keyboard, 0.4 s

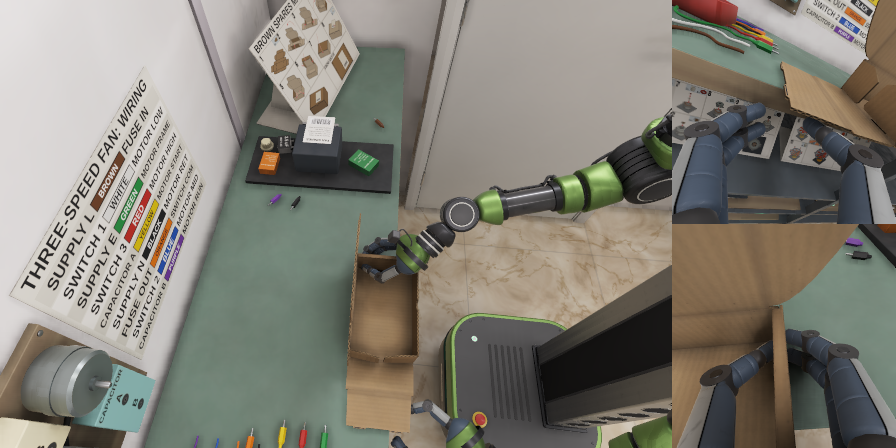R 44 820 400, -81 58 12, 12 -3 99, 3, tips 0 -13 143, 12 8 146, -12 8 146. L 101 872 59, -94 19 27, 20 -33 92, 39, tips 0 29 146, 12 -28 146, -12 -27 146. Base. Camera 1706, -3 85 53, 100 4 0

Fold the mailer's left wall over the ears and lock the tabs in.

R> x3 L> a4 r59 w12 k15 e9 j10
